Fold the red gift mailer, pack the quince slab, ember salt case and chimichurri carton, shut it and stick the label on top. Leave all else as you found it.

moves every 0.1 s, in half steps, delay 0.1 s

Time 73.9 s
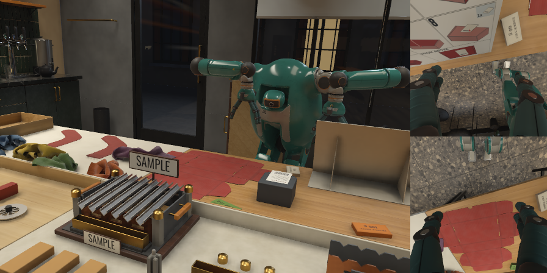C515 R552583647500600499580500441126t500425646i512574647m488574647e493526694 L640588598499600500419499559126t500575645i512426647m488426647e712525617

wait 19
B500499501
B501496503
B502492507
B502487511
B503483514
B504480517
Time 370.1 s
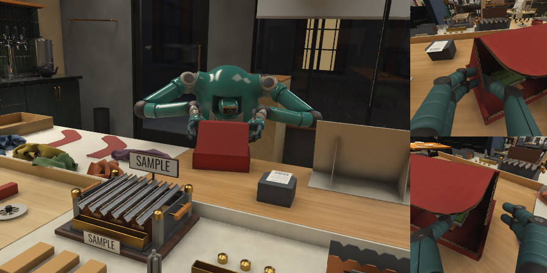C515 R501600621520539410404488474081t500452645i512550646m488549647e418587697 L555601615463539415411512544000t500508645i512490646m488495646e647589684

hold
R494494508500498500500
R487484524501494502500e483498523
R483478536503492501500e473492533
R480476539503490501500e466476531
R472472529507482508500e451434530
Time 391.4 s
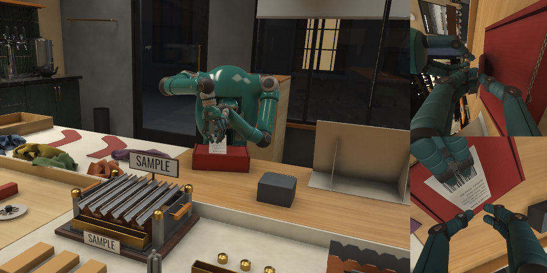C515 R518597598521597487582476448016t500483646i512516647m488516647e456550663 L520601617490540409501592540000t500506645i512493646m488493646e584621691

R524514502 L501510502525500500500
R508504499
hold
L498500501
hold
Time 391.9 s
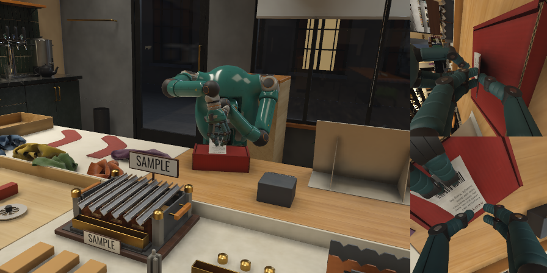C515 R522600598521597487582476448016t500483646i512516647m488516647e460552662 L520603618490553416502585553000t500506645i512493646m488493646e580619689

L500500500
R500512500
R501534496
R501544496
R499538498
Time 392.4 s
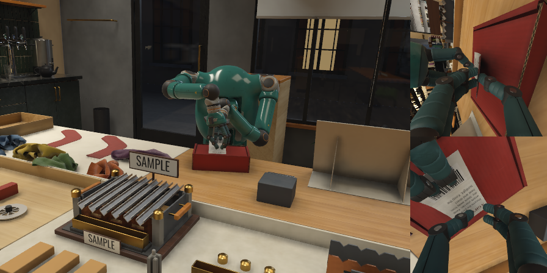C515 R522604598521597487582476448016t500483646i512516647m488516647e460553662 L519604618490553416502585553000t500506645i512493646m488493646e580619689

R500524500
R500516500
Rt500497501
Rt500496502
R500512500500498500500t500495502
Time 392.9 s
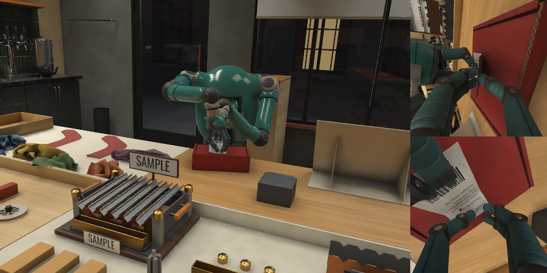C515 R522607598521597487582475448013t500486644i512516647m488516647e461556662 L520604618490553416502585553000t500507645i512493646m488493646e580619689

R500512500t500494503
Rt500493503
hold
Rt500492504
R500514500
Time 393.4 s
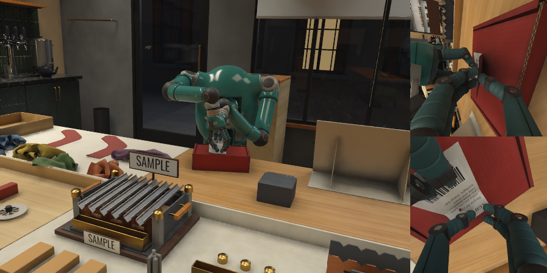C515 R522607598521597487582475449013t500486644i512516647m488516647e461556662 L520604618490553416502585553000t500507645i512493646m488493646e580619689

R500516500t500491504
R500518500
Rt500490504
hold
Rt500489504
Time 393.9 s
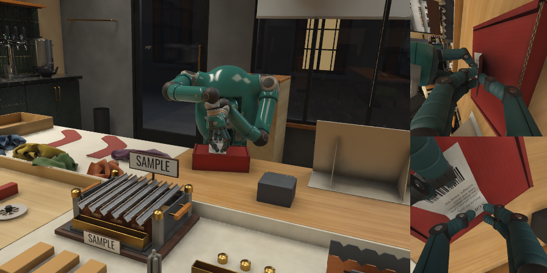C515 R522607598521597486582475449013t500485645i512516647m488516647e461556662 L520604618490553416502585553000t500507645i512493646m488493646e580619689

Rt500489504
R498520501t500488504
hold
Rt500487504
hold
Rt500486504 Lt500496499i500503499m500503499
Lt500501500i500501500m500501500
Rt500486504 Lt500502500i500498500m500498500
Rt500486504 Lt500503500i500497500m500497500
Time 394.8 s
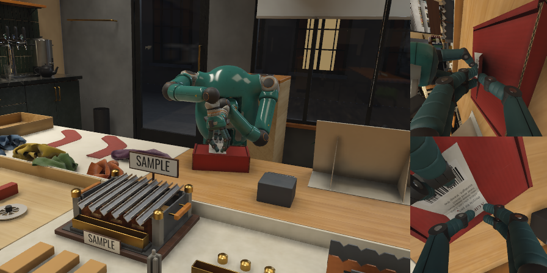C515 R522607598521597486582475449014t500485645i512516647m488516647e461556662 L520603618490553416502585553000t500507645i512493647m488493646e580619689

Rt500485504 Lt500503500i500495500m500495500
Lt500506500i500494500m500494500
Lt500507500i500495500m500495500
Lt500507500
hold
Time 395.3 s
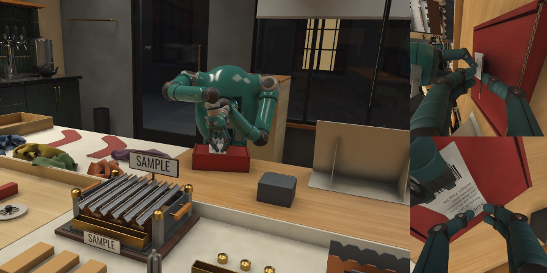C515 R522607597521597486582475449015t500484645i512516647m488516647e461556662 L520603618490553416502585553010t500514645i512487646m488487646e580619689

Lt500503500
hold
Lt500500499
Lt500499500
L501502502
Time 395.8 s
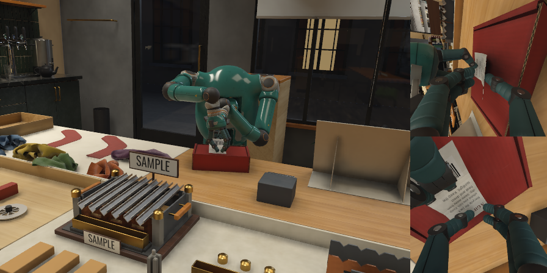C515 R522607597521597486582475449015t500484645i512516647m488516647e461556662 L520603618490553416502585553016t500519645i512485646m488486646e580619689

L499502504t500498500
L500500506
L500500506t500497499
Rt500486503 L499498509t500496499
L499498515
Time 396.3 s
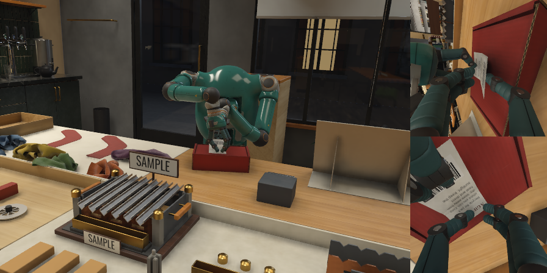C515 R523607597521597486582475449015t500484645i512516647m488516647e461556662 L520604619490553416502585553016t500519646i512485646m488486646e580619690

L500496523t500495499
Rt500488504 L502496529
Rt500489504 L500496532t500495498
Rt500491504 L499494532t500495497
R497522497 L499494532t500495497
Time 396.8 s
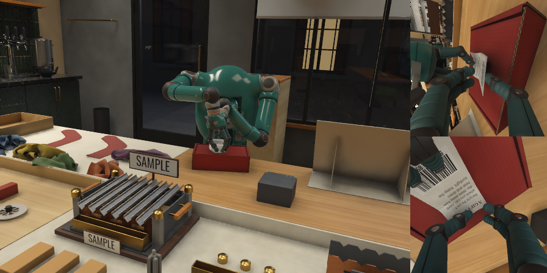C515 R522606598521597487582476449019t500480645i512516647m488516647e461555662 L520604624490553415502585553015t500518647i512485646m488486646e580621692

Rt500493504 L499496532t500495497
Rt500494503 L500496532
Rt500494503 L500498525
Rt500494503 L501500521t500500501
L502500516t500501501
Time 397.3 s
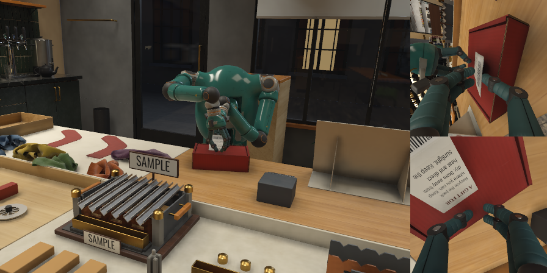C515 R522606598520597487582476449017t500481646i512516647m488516647e461555662 L520602632490553416502585553010t500513644i512485646m488486646e579622695

Rt500495502 Lt500502501
L500502500
Rt500495502 Lt500502501
Lt500502501
Rt500496502 Lt500502501
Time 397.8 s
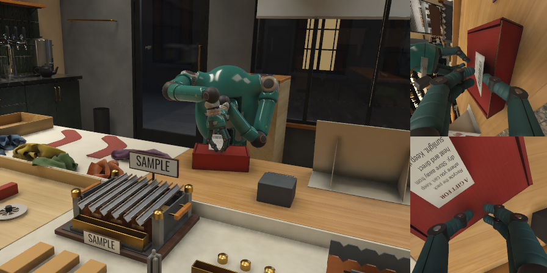C515 R522606598520597487582476449017t500482646i512516647m488516647e461555662 L520602635490553416502585553012t500514645i512485646m488486646e579623696

L501502496
L500502494t500501500
Rt500496502 Lt500501500
L501502496
Rt500497502
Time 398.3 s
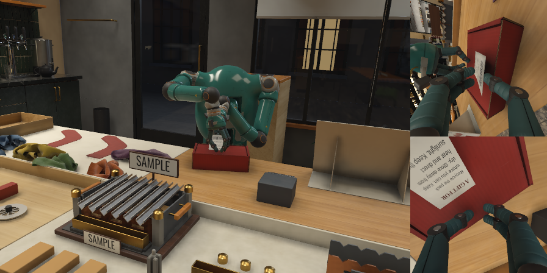C515 R522606598520597487582476449016t500482645i512516647m488516647e461555662 L520602634490553416502585553014t500516646i512485646m488486646e579623696

hold
R501520497 Li500504500m500504500
R501512497 Li500505500
R501504497 Lm500504500
R501494497 Li500505500m500505500
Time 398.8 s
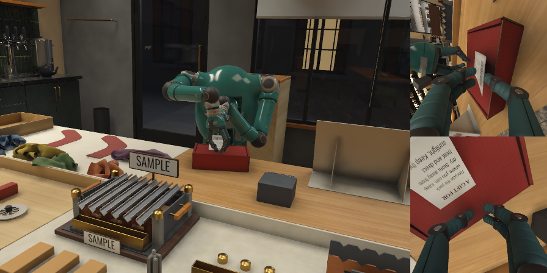C515 R522606598520597487582476449016t500483646i512516647m488516647e461555662 L520602634490553416502585553011t500517646i512489647m488488646e579623696

R501486497t500498501 Lt500499500i500505500
R497478499501498497500 Li500505500m500505500
R492474501504496494500t500502499 Li500501500m500501500
R489474500506496494500 Lt500496499i500501499m500502499
R490474497506496494500t500502499 Lt500495498i500502499m500502499
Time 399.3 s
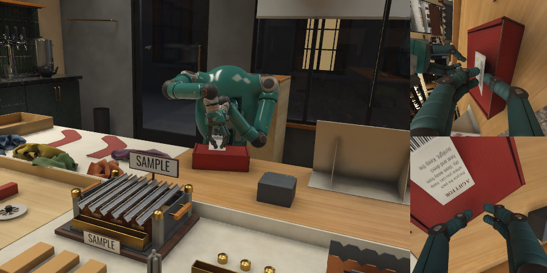C515 R521601598523597489583475450018t500481647i512516647m488516647e460554662 L520602634490553416502585553005t500516646i512494647m488493646e579623696

R487472498507492491500e499482498 Lt500494498i500504499m500503499
R480468497511490490500t500501499 Li500503499
R477468495512490487500 Lm500502499
R480472498512490487500 Lt500497499i500502499m500502499
R487482498508494493500
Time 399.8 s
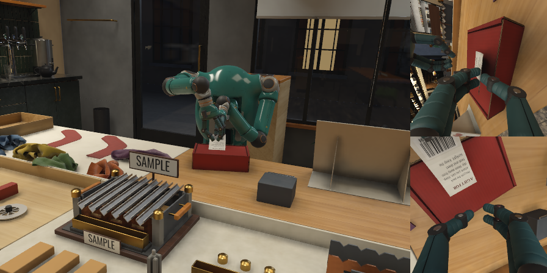C515 R516593597533595500584471454016t500483645i512516647m488516647e461550662 L520602634490553416502585553000t500511644i512496646m488495646e579623696

hold
hold
R500502500500500500500
hold
hold
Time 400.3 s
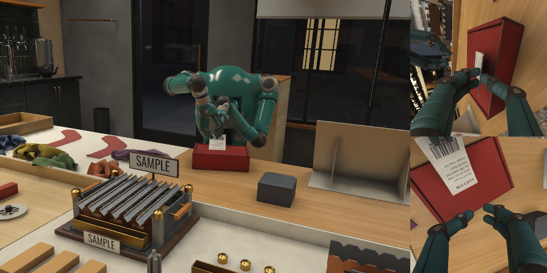C515 R516591597535594503584470455016t500483645i512516647m488516647e462549662 L520602634490553416502585553000t500511644i512496646m488495646e579623696

L501500502
hold
L499500503
hold
hold
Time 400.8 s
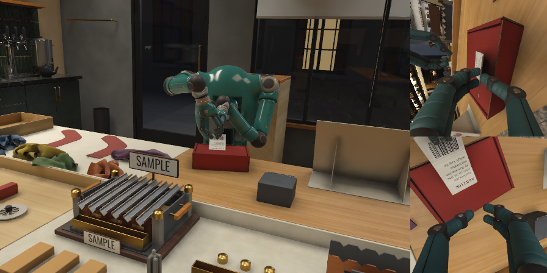C515 R516591597535594503584471455016t500483645i512516647m488516647e462549662 L520602634490553416502585553000t500511644i512496646m488495646e579623696

hold
L502490499481502500500e526504495
L501478497463502502500e547508496
L500474489456502503500e551506495
L498474477458502502500e545500490
L497484456473502501500e530492483
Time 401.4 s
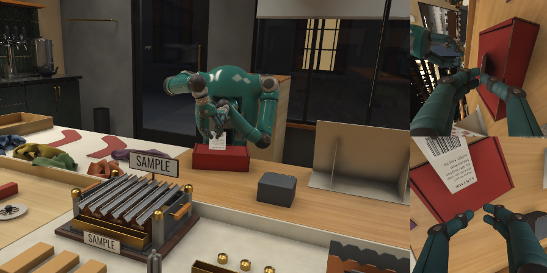C515 R516591597535594503584471455016t500483645i512516647m488516647e462549662 L520598633488533406501594533000t500511644i512496646m488495646e586624695

L497494442e513486476
L498498458496500501500
hold
L500500500
hold
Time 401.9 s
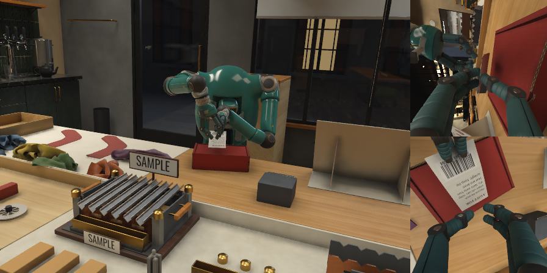C515 R515592597535594503584471455016t500483645i512516647m488516647e462549662 L520595623488520403501598520000t500511644i512496646m488495646e590622691

R500502500 L499504498504500499500
R508512504 L501514491513500500500
R515522507 L501522485523500498500
R520526508 L502524487529500498500
R520526508 L500520494531500498500
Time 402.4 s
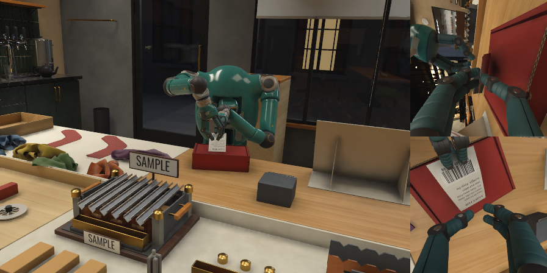C515 R517594598535594503584471455016t500483645i512516647m488516647e462550662 L520598621488529405501596529000t500511644i512496646m488495646e588621691

R520526508 L501518497533500497500
R520524508 L500514500531500498500
R512514504 L500508500519500500500
Le498496494
hold
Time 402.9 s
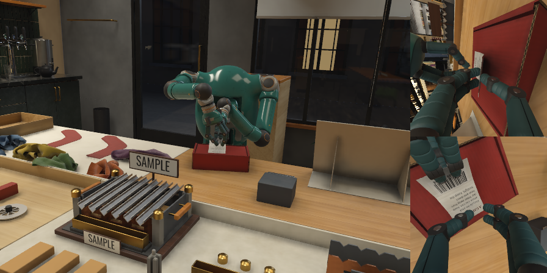C515 R522600600535594503584471455016t500483645i512516647m488516647e463554662 L520603621488553416503585553000t500511644i512496646m488495646e582619689

R500500500
R500504500
R500522500
R500542500
R500544500
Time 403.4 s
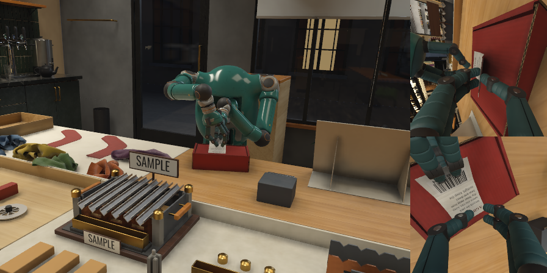C515 R522602600535594503584470454016t500483645i512516647m488516647e463555662 L520603621488553416503585553000t500511644i512496646m488495646e582619688

R500532500
R501522502
R502520499t500497502
Rt500495503
Rt500493504
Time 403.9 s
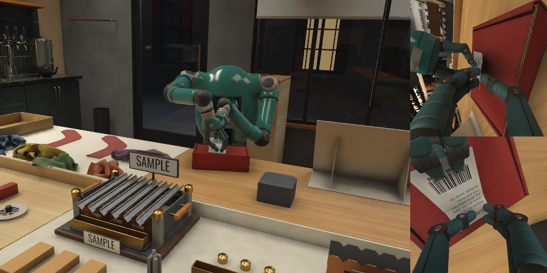C515 R521607600534594503584471454011t500487643i512516647m488516647e462558662 L520603621489553416503585553000t500511644i512496646m488495645e582619688

Rt500492505
Rt500491505
Rt500490505
hold
Rt500489505
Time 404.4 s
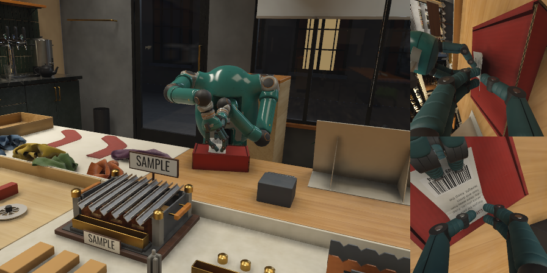C515 R521607600534594503584471454012t500487644i512516647m488516647e463558662 L520603621488553416503585553000t500511644i512496646m488495645e582619688

hold
Rt500488504 L500500500502500499500
Rt500488504 L499504498516500498500
Rt500487504 L499508496534500499500
Rt500487504 L499510492542500498500
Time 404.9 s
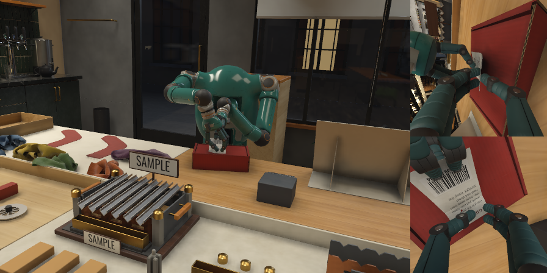C515 R522606600534594503584470455013t500486645i512516647m488516647e463558662 L520604621489557419503582557000t500511644i512496646m488495645e581618688

R501518502t500486504 L500510489539500497500
R501502504502498499500 L499508492525500498500
R501486508503496497500t500486504
R500482525509486488500t500487503
R499490540512478481500t500495501 L500498500500500500500
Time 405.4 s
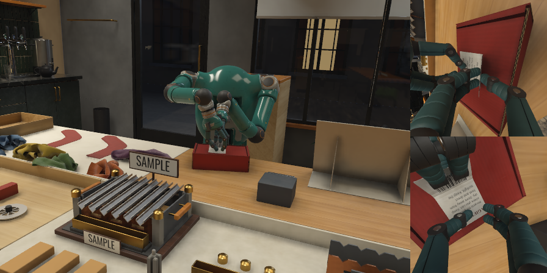C515 R522605600535594504585470456022t500477648i512516647m488516647e462557662 L520606620489576436504564577000t500511644i512496646m488496645e573613684

R500504536511480483500t500507498e479510507
R502516525507488489500t500510497e487512505
R502522512t500509497
R500528506t500506498 L500502500
R499524503
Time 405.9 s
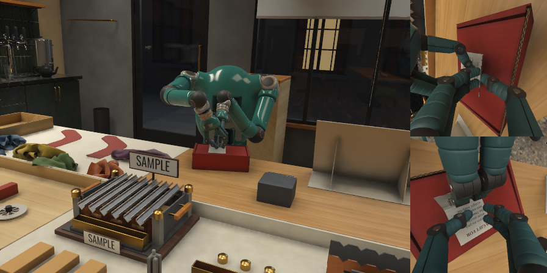C515 R522606608544588516586463465017t500482645i512516647m488516647e458561663 L520606620489576436504564577000t500511644i512496646m488496645e573613684

hold
Rt500495503
Rt500494504
Rt500492504
R504514501t500491504
